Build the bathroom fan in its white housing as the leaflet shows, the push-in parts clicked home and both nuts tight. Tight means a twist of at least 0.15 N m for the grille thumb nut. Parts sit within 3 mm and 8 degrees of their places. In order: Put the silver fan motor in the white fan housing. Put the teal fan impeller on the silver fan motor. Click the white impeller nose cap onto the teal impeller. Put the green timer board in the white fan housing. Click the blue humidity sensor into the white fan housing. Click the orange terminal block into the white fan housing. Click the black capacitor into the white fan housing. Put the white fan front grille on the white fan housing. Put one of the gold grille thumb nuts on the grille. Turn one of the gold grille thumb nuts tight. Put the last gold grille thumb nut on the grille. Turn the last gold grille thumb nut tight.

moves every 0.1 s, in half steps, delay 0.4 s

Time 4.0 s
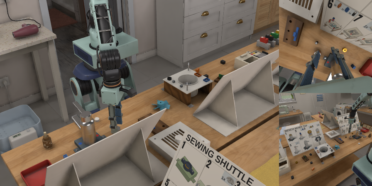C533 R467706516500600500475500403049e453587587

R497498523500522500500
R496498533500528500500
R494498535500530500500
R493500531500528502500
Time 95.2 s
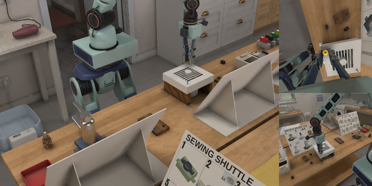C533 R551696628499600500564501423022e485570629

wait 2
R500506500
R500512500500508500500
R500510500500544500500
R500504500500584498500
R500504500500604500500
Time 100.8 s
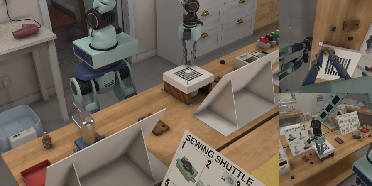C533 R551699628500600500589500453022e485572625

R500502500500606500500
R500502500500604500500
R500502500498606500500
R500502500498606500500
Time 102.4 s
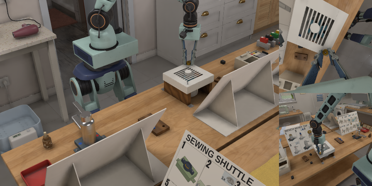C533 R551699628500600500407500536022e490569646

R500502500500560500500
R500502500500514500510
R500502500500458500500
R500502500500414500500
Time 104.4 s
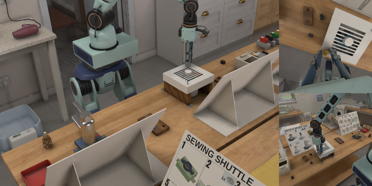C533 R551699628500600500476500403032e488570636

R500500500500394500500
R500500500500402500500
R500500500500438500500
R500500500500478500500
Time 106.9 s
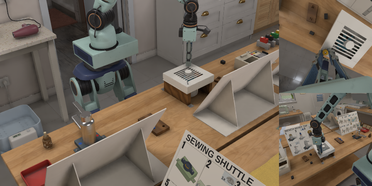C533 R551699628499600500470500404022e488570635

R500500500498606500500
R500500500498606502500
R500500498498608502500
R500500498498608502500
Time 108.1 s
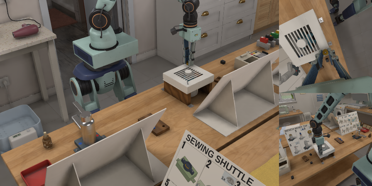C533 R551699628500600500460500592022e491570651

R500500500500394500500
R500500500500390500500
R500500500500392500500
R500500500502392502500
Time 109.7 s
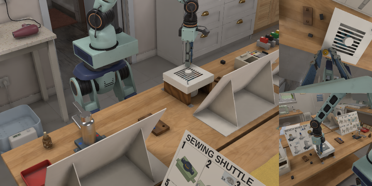C533 R551699628499600500474500403032e488570636

R500500500500394500500
R500500500500404500500
R500500500500440500500
R500500500500478500500
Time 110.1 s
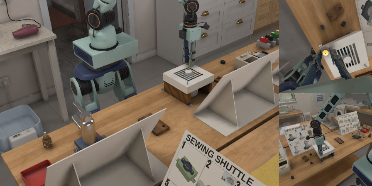C533 R551699628500600500554500416032e487570631

hold
R500500500500500500468
hold
hold
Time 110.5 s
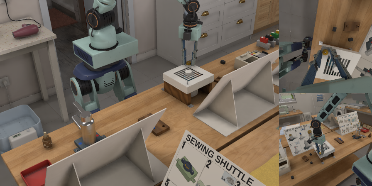C533 R551699628500600500591500458032e485572625

hold
hold
hold
hold
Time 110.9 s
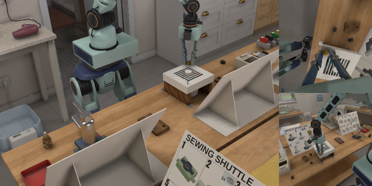C533 R551699628500600500591500458025e485572625

hold
R500500500500546500500
R500500500500590500500
R500500500500604500500
R500502500500606500500
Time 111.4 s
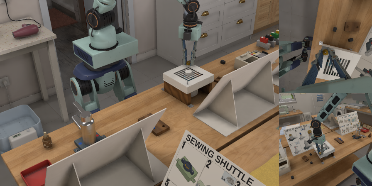C533 R551699628499600500591500458022e485572625

R500502500498606500500
R500502500498608500500
R500500500500606500500
R500500500500606500500
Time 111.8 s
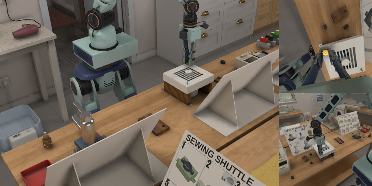C533 R551699628500600500549500413022e486571629

R500500500498606500500
R500500500498606500500
R500500500498606500500
R500500500498608500500
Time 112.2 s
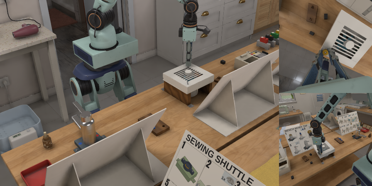C533 R551699628500600500470500405022e487570635

R500500500498608502500
R500500500498606502500
R500500500498606500500
R500500500498606500500
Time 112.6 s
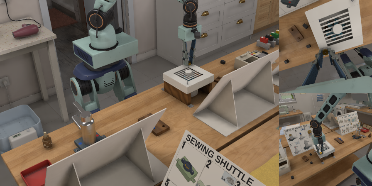C533 R551699628500600500410500456022e489569640

R500500500500606500500
R500500500500608500500
R500500500498608500500
R500500500498600500500
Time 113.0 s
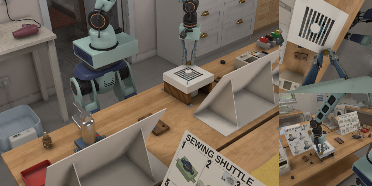C533 R551699628500600500403500525022e490569646

R500500500498562500500
R500500500500514500510
R500500500500458500500
R500500500500414500500
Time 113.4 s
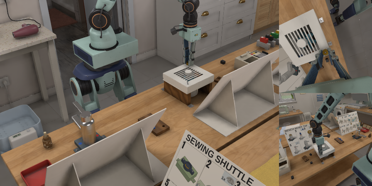C533 R551699628500600500460500591022e491570651

R500500498500396500500
R500500500500390500500
R500500500502394500500
R500500500502394500500
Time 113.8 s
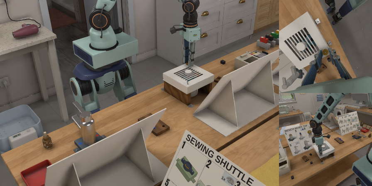C533 R551699628500600500456500590032e492570652

R500500500500392500500
R500500500500394500500
R500500500502394500500
R500500500502394500500
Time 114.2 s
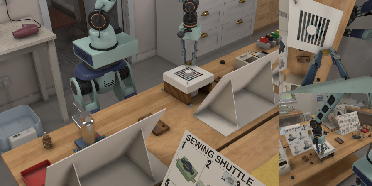C533 R551699628499600500404500529032e490569646

R500500500500394500500
R500500500500392500500
R500500500500392502500
R500500500500394500500
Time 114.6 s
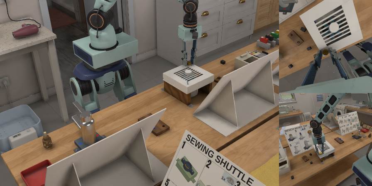C533 R551699628500600500409500459032e489569641

R500500500502394500500
R500500500502392500500
R502500500500394500500
R500500500500394500500
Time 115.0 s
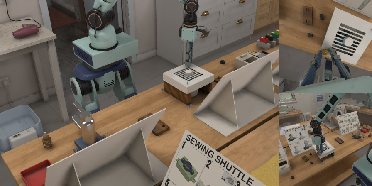C533 R551699628499600500476499403032e488570636

R500500500500394500500
R500500500502402500500
R500500500502438500500
R500500500500480500500
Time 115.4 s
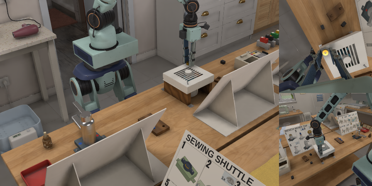C533 R551699628500600500555500416032e487570630

hold
R500500500500500500468
hold
hold
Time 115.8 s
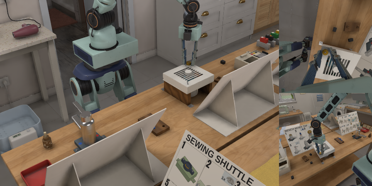C533 R551699628500600500591500458032e485572625

hold
hold
hold
hold
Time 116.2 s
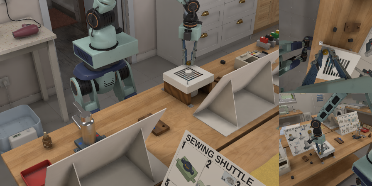C533 R551699628499600500592501460022e485572625

hold
R500500500500540500500
R500500500500582500500
R500500500498596500500
R502500500498596500500
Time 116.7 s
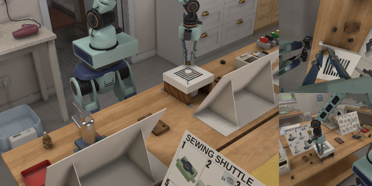C533 R551699628499600500591501460022e485572625

R502500500498596500500
R502500500500596500500
R502500500500598500500
R502500500498596500500
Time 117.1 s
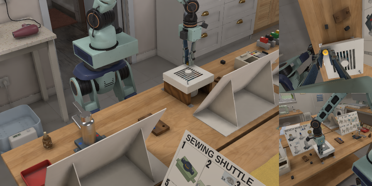C533 R551699628499600500555500416022e486571629

R502500500498594500500
R500500500498594500500
R500500500498596500500
R500500500498598500500
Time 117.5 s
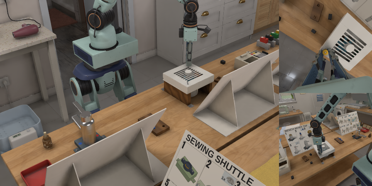C533 R551699628499600500494500400022e487570634

R500500500498596500500
R500500500498594500500
R500500500498574500500
R500500500498556502500
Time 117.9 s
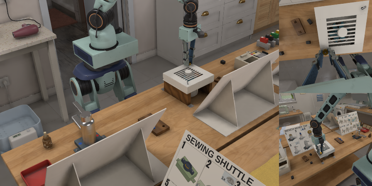C533 R551699628499600501423500436022e488569639

R500500498498550502500
R500500498498546500500
R500500498500546500500
R500500498500546500500
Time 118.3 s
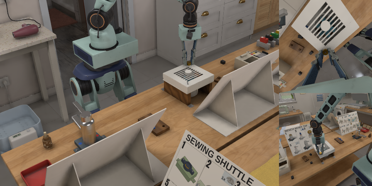C533 R551699628500600500400500493022e489569643

R500500498498548500500
R500500500498548500500
R500500498500546500500
R500500498500546500500
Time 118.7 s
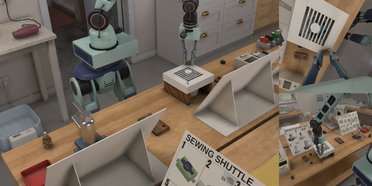C533 R551699628500600500404500529022e490569646

R500500498498548500500
R500500498498548500500
R500500498500546500500
R500500498500546500500
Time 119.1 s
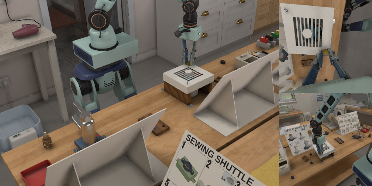C533 R551699628500600500420500561022e491569648

R500500500498548500500
R500500500498546502500
R500500500500490500500
hold
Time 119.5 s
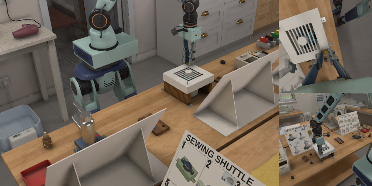C533 R551699628500600500446500584022e491569650

hold
hold
hold
R500500500500518500500
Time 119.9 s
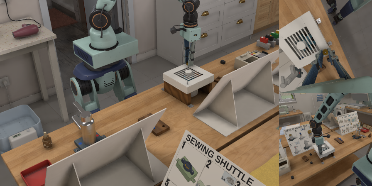C533 R551699628500600500456500590022e492570652

R500500500500536500500
R500500500500528500500
hold
hold
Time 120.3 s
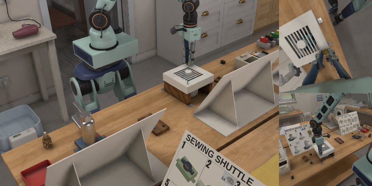C533 R551699628500600500455500589021e491570651

R500500500500502500511
hold
hold
hold
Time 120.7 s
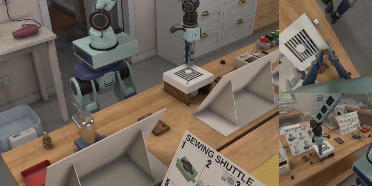C533 R551699628500600500470500596022e492570653

R500496500
R498476496
R493456489
R476456468500498500500
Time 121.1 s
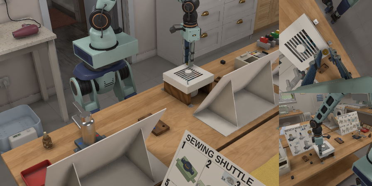C533 R551699628500600500471500596033e492570653

R459468444500496500503
R445484424500494500500
R438498416500492500500
R436504415500492502500
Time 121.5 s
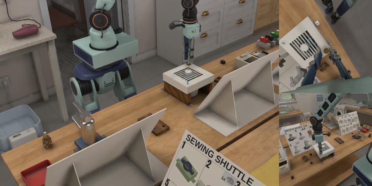C533 R550693626500600500471500596033e488568653

R434504413500494502500
R434504413500494500500
R434504411500494500500
R436506411500492502500
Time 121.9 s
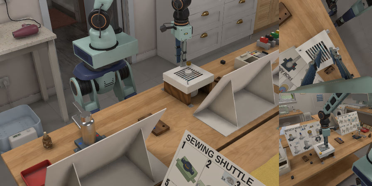C533 R538690610500600500466500594036e481565648

R438506414498492502500
R436504415498494500500
R434504413498494500500
R434506411500494500500
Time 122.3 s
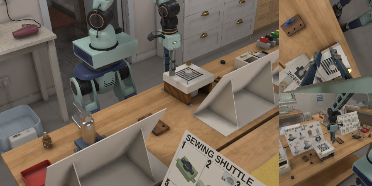C533 R523691591500600501462499592036e478564641

R436506413500494500500
R438504414498494500500
R436504413498492500500
R434504411498492502500
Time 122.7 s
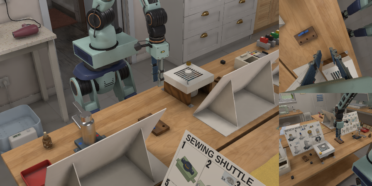C533 R509692572500600501457499590036e477566632

R436504411498494500500
R438504414498494500500
R434506413498494500500
R434506413500494500500
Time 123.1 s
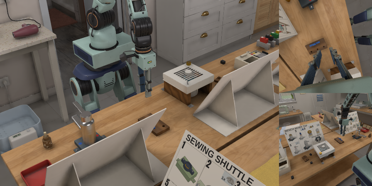C533 R494693553500600501452499588036e477569621

R436504413500494500500
R436504413498494500500
R436506413498492500500
R436506413498492500500
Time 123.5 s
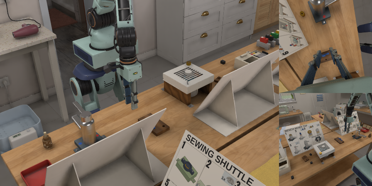C533 R480694534500600501448499585036e475575608

R436506413498494500500
R438510414498494500500
R441518420498494500500
R457538442498496500500
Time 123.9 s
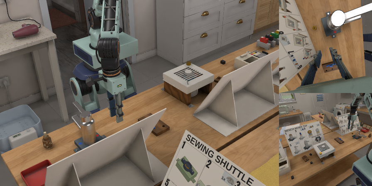C533 R466695515500600502443499582036e470584594

R474558467
R490570485
R498574496
R502562502
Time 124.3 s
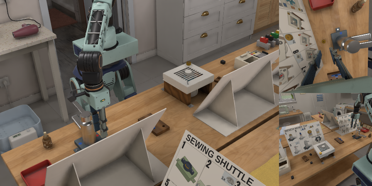C533 R452698497500600502439499580036e462598580

R500544502
R500522500
hold
hold
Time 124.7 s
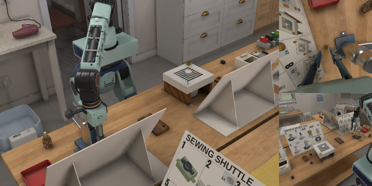C533 R450714495500600501439499579036e460608574

hold
R498514500
R496530502
R496534502
R498526500
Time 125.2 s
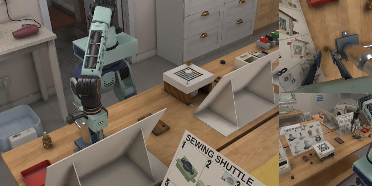C533 R450718495500600501439499579036e460610573

R500514500
R500506500
hold
R500500500498500500465
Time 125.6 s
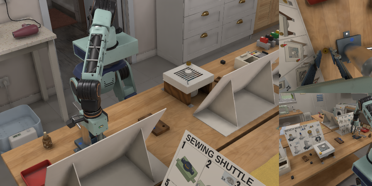C533 R450723495500600501439499579036e460612572

hold
hold
hold
hold
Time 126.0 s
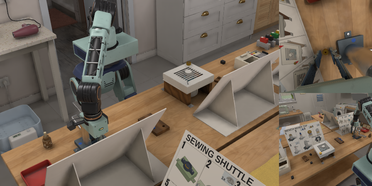C533 R450725495500600501439499579036e460614571

hold
hold
hold
R500478500
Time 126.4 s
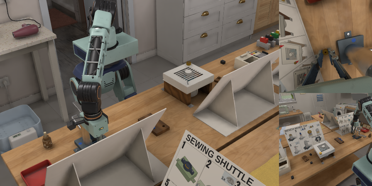C533 R450725495499600500439500579022e460613572

R500452502
R507428507
R518416516
R531420529502490500500
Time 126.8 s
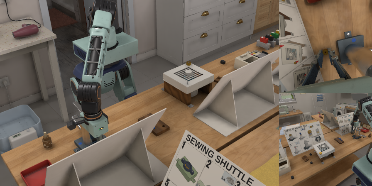C533 R450724495499600500439500579022e460613572

R543434541502480500500
R558454554502474500500
R570470565502470500500
R574484570502468502500
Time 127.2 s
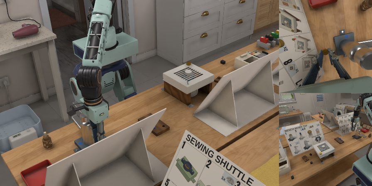C533 R452709497500600499439500579022e461604576

R574488570502470500500
R577488572502470500500
R575488572500470500500
R575490572500470500500
